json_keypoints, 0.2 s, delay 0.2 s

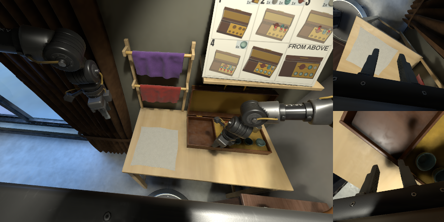R 437 -247 112, 11 12 -99, 76 -65 1, 40. L 447 299 317, 0 0 -100, 95 31 0, 40. Base. Head 5 52. Camera 126 6 758, 62 5 -78, 8 -100 0
{"right": {"points": [423.6, -261.5, 230.2, 414.4, -227.9, 111.5, 459.8, -266.8, 112.1]}, "left": {"points": [446.9, 298.1, 436.7, 475.4, 307.9, 316.8, 418.7, 289.5, 316.6]}, "base": [0.0, 0.0, 0.000], "head": [0.079, 0.899]}

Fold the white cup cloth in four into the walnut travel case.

{"right": {"points": [415.4, -232.5, 232.1, 402.5, -200.9, 113.2, 451.2, -235.7, 113.8]}, "left": {"points": [446.6, 286.4, 410.2, 470.5, 304.4, 290.2, 422.0, 269.7, 290.2]}, "base": [0.1, 0.0, 0.000], "head": [0.078, 0.898]}
